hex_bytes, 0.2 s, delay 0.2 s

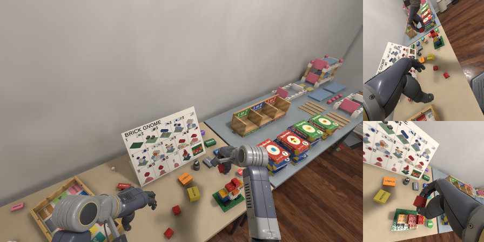R 175 626 437, 0 100 0, -18 0 98, 26, tips 15 24 124, 23 66 125, 6 66 125, -10 43 56, -22 42 51. L -129 587 228, 0 100 0, -68 0 -74, 75, tips 15 -2 124, 24 -92 125, 6 -92 125, -10 -41 66, -21 -40 59. Base. Camera 853, 0 65 76, 100 0 0

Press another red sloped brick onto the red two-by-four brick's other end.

77374C8D1800805696E04800800800800800800800800800800800800800800800800800800800800800386800800800800800800800800800800800800800800800800800800
